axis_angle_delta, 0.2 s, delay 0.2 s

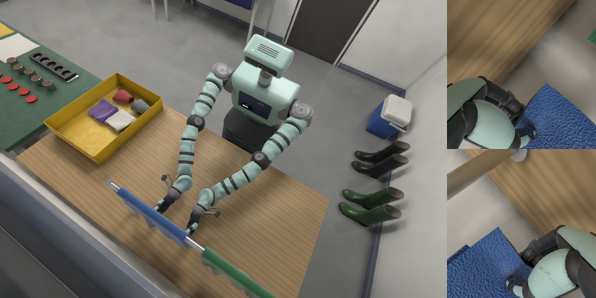R 835 -88 928, 85 -1 53, 53 0 -85, 6, tips 13 33 102, 17 50 104, 4 54 104. L 836 77 933, 85 0 53, -53 1 85, 2, tips 13 -35 102, 17 -49 104, 4 -51 104. Base. Camera 898 204 1832, -48 -21 -85, -53 84 10

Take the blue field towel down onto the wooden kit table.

right position: 0.0 0.0 0.0; gripper: 0.0; thumb: 0.1 1.0 -0.3; index: 0.0 -0.6 -0.1; middle: 0.0 -0.4 -0.1
left position: 0.0 0.0 0.0; gripper: 0.0; thumb: 0.1 -0.9 -0.3; index: 0.0 0.8 -0.2; middle: 0.0 0.3 0.0
base: 0.0 0.0 0.0
